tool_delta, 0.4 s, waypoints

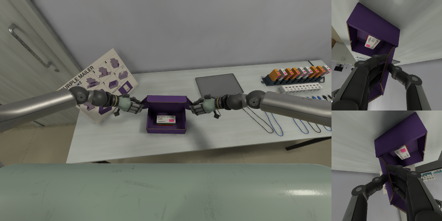R 153 635 394, -69 66 30, -49 -11 -86, 0, tips 0 -6 141, 23 8 145, 0 8 145, -23 8 145. L -142 637 401, 71 66 25, -43 12 90, 0, tips 0 9 143, 23 -5 145, 0 -5 146, -23 -6 146. Base. Head 0 60. Camera 801, 0 87 50, 100 0 0

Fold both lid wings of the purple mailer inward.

R498536523548471543500t500522486i500487494m500485493r500487494 L501463522452471457500t500473483i500515493m500516492r500517492 B500500500 E501499
